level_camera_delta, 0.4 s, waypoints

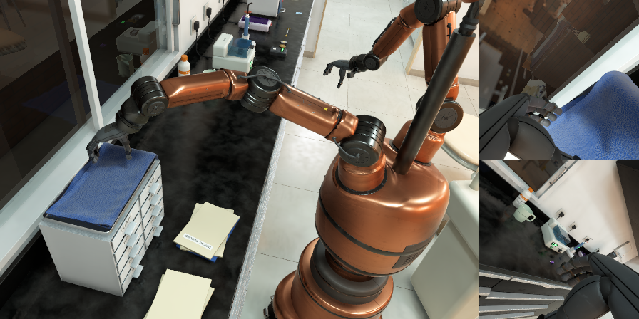R 439 730 1394, -16 97 20, -58 -26 78, 68, tips 13 -1 105, 18 79 106, 3 79 105, -10 80 102. L -278 656 754, -2 100 -2, 100 2 7, 68, tips 12 1 105, 18 -80 105, 3 -79 105, -10 -80 102. Camera 964, 5 65 76, 100 -8 0

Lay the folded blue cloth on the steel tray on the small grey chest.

R500500500500500500501t500500500i500500500m500500500r500500500 L534464423459531520499t500500500i500500500m500500500r500500500
